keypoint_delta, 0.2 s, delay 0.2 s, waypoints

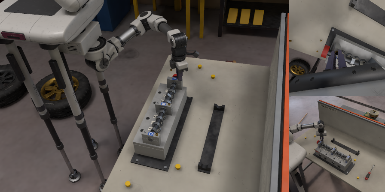R 75 984 1185, -1 100 0, 30 1 -95, 9. Base. Camera 1997, -7 68 73, 99 11 0

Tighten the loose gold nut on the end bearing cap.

R502499501511501492490501507 B500500500
